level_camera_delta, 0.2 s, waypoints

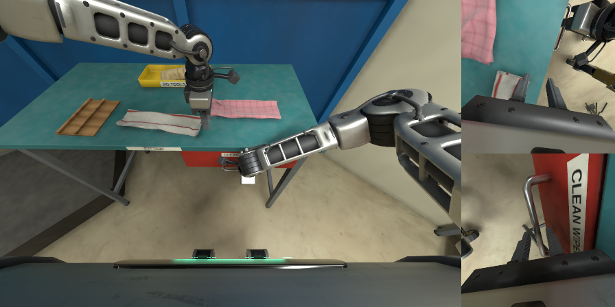R 57 542 297, 1 91 40, 0 -40 91, 31. L -75 340 364, 0 100 0, -1 0 -100, 34. Base. Head 0 55. Camera 1297, 0 82 57, 100 0 0

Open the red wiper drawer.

R500499500500500500470 L500500500 B500500500
